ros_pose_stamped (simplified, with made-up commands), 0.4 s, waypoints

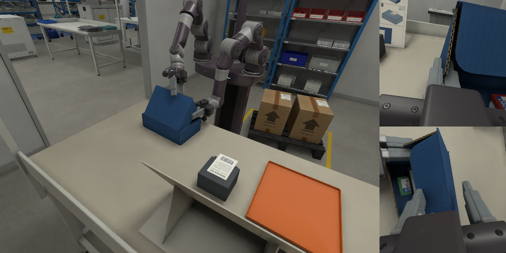R 572 27 196, 48 45 -75, 84 2 55, 62. L 575 122 120, 100 -2 0, -2 -100 -2, 6. Base. Camera 1219 582 592, -67 -49 -56, -61 79 4
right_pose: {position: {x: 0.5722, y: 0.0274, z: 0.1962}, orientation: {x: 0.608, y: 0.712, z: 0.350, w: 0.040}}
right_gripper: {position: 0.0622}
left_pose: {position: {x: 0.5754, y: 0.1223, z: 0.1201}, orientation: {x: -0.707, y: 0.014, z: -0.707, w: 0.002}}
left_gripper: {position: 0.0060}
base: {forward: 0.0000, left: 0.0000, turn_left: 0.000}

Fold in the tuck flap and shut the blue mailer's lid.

right_pose: {position: {x: 0.5768, y: 0.0277, z: 0.1903}, orientation: {x: 0.611, y: 0.711, z: 0.346, w: 0.039}}
right_gripper: {position: 0.0621}
left_pose: {position: {x: 0.5754, y: 0.1217, z: 0.1208}, orientation: {x: -0.706, y: 0.015, z: -0.708, w: 0.001}}
left_gripper: {position: 0.0000}
base: {forward: -0.0002, left: -0.0002, turn_left: 0.000}
